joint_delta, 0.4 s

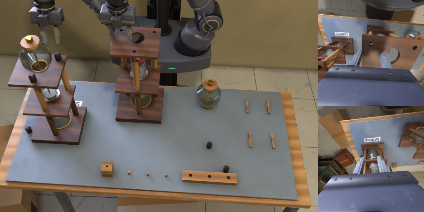R joints -66 -40 -46 105 -52 95 15, 315 -399 319, 26 0 -97, 0 100 0, 38. L joints -80 47 -55 58 20 101 34, 361 -123 393, 1 0 -100, 0 100 0, 52. Torso joints 505. Base. Camera 1317 86 1280, -60 -5 -80, -7 100 0

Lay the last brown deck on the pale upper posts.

L494500501527498477498490 B500500500
